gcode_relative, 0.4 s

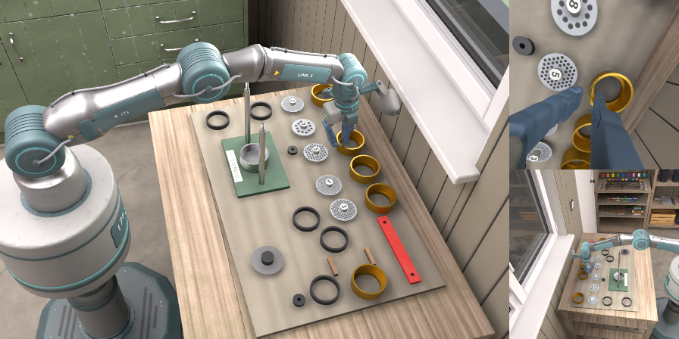R 791 199 71, 8 2 -100, 95 30 8, 20. Base. Camera 492 -837 1182, 3 64 -77, 100 -4 0

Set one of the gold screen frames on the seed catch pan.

G91 G1 X-2.1 Y9.4 Z-15.5
